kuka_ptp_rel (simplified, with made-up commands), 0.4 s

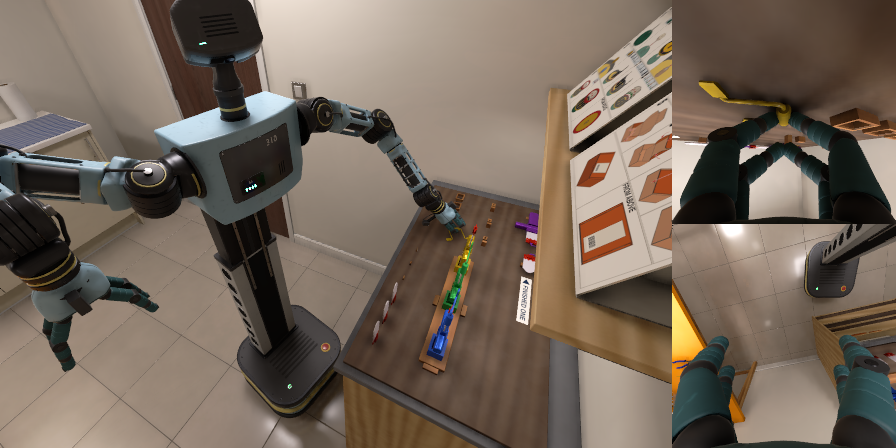R joints 64 134 -49 135 -62 92 98, 224 -430 1269, 0 0 -100, 0 100 0, 112, tips 19 -66 131, 19 66 131, -19 66 131, -19 -66 131. L joints 17 70 -58 74 7 -32 12, 454 612 899, 52 48 -70, -68 73 0, 8, tips 19 11 130, 19 -12 130, -19 -6 128, -19 6 128. Torso joints 885. Base. Camera 704 -376 1725, -51 55 -66, 76 65 -3

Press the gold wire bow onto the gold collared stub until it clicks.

L: PTP_REL {A1 0.21, A2 8.05, A3 1.78, A4 10.36, A5 8.90, A6 -3.89, A7 1.32}
L: GRIP(0.0)
L: SET_thumb({thumb_x 0.0, thumb_y 1.4, thumb_z 0.9})
L: SET_index({index_x 0.0, index_y -1.3, index_z 1.0})
L: SET_middle({middle_x 0.0, middle_y -1.6, middle_z 1.1})
L: SET_ring({ring_x 0.0, ring_y 1.6, ring_z 1.1})
